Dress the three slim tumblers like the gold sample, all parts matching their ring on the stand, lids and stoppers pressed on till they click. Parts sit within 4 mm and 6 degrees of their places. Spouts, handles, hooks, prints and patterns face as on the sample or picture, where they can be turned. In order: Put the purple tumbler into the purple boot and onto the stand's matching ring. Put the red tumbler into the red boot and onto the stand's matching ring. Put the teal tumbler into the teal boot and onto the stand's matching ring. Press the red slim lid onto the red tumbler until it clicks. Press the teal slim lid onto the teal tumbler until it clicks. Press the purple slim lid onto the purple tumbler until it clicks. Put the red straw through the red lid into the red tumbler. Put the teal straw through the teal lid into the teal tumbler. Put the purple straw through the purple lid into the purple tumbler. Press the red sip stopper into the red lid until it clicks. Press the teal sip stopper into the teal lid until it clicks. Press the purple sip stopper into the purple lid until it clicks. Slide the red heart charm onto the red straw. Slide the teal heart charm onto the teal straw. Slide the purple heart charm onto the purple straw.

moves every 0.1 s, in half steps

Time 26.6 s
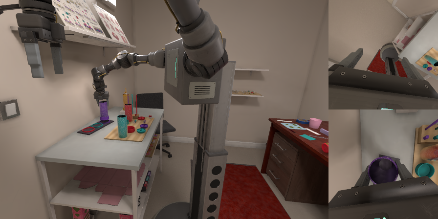C517 R372595591496593536599500511065e428499570 L426511360500600500479500598110e489437349

hold
R504498500
hold
hold
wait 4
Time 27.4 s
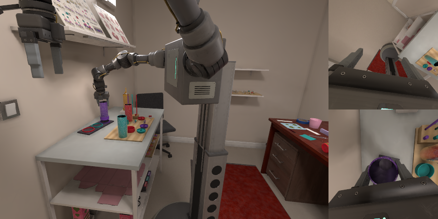C517 R372595591496593536599500511065e428499570 L426511360500600500479500598110e489437349

R506500489
R510502477
R510504472
R508506477
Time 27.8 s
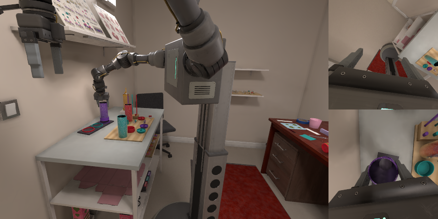C517 R373596588496593536599500511065e428499570 L426511360500600500479500598110e489437349

R505510487
R505514496
R504514500
R503510501
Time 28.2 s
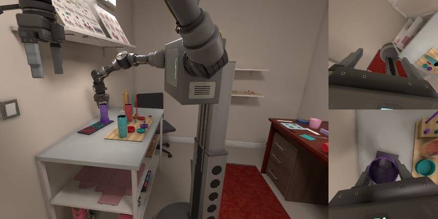C517 R373599587496593536599500511065e428501569 L426511360500600500479500598110e489437349

R502506499
R502506499
hold
hold
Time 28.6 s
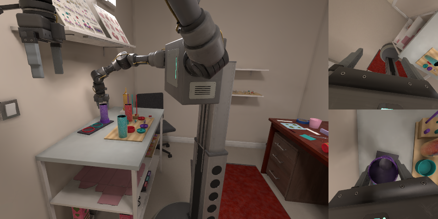C517 R373599587496593536599500511065e427501569 L426511360500600500479500598110e489437349

hold
R503500501
R503494501
R502492499
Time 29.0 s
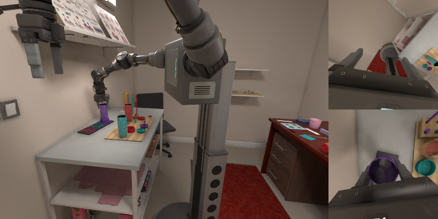C517 R373599587496593536599500511065e427501569 L426511360500600500479500598110e489437349

R502492499
hold
R504498498
R502502499
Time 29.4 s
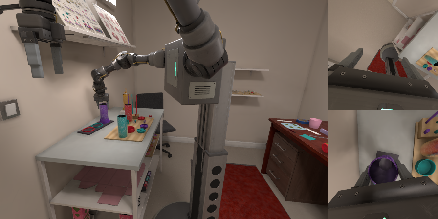C517 R373598587496593536599500511065e428500569 L426511360500600500479500598110e489437349

R503506501
R503506501
R504506500
hold
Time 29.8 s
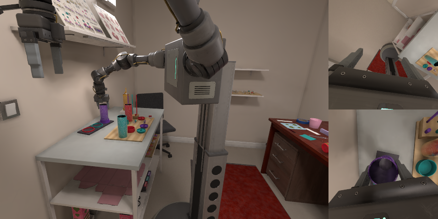C517 R373600587496593536599500511065e427501569 L426511360500600500479500598110e489437349

R502502499
R502502499
hold
hold
R502502499500500500515
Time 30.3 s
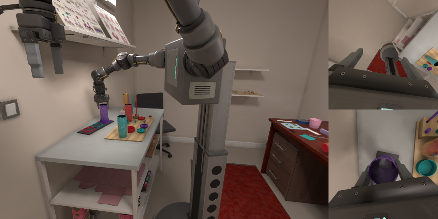C517 R373600587496593536599500511065e427502569 L426511360500600500479500598110e489437349

hold
hold
R503502501
hold
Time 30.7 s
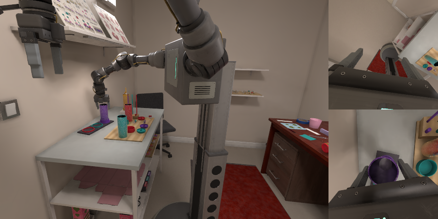C517 R373600587496593536599500511080e427502569 L426511360500600500479500598110e489437349

hold
hold
hold
hold
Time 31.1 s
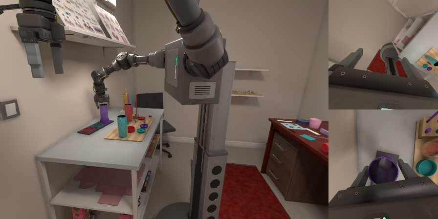C517 R373600587496593536599500511080e427502569 L426511360500600500479500598110e489437349

R502474499500506500500
R504444500500512500500
R514414503500526500500
R530406505500540500500
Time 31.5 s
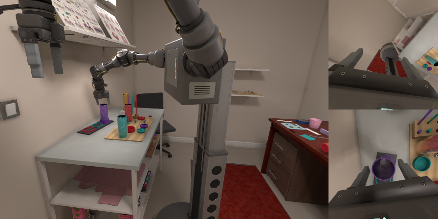C517 R375589587500593536600500499080e428496570 L426511360500600500479500598110e489437349

R544422508500556500500
R557454511500566500504
R571480514499578498500
R582492516499584498500e514498524
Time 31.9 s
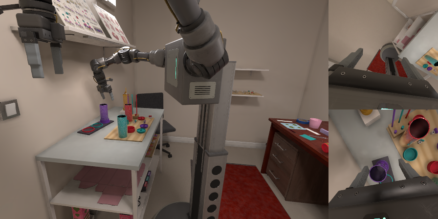C517 R386580589516593532589500454084e430492573 L426511360500600500479500598110e489437349

R591500517499586498500e520494533
R597504516502586499500e528486542
R601508515502588499500e537494554
R601512515500588500500e548498565
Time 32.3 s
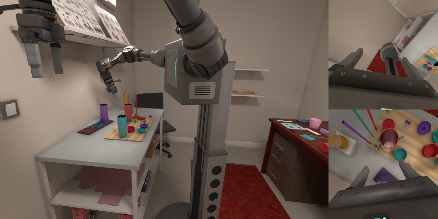C517 R404581592531593518548500412084e436490582 L426511360500600500479500598110e489437349

R597516514500586500500e562510576
R593518516500582500500e568512576
R581518514500572500500
R565512510500558500500
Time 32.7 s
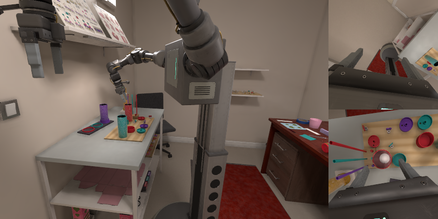C517 R421585595536593500498500400084e449492597 L426511360500600500479500598110e489437349

R548508506500544500500
R534504503500530500500
R520504501500516500500
hold
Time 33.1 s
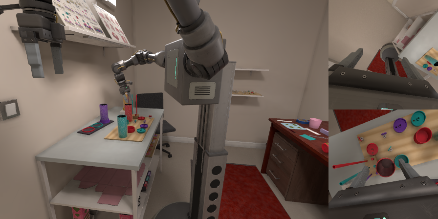C517 R427586596535593493480500402084e457494604 L426511360500600500479500598110e489437349

hold
hold
hold
hold
R502518499
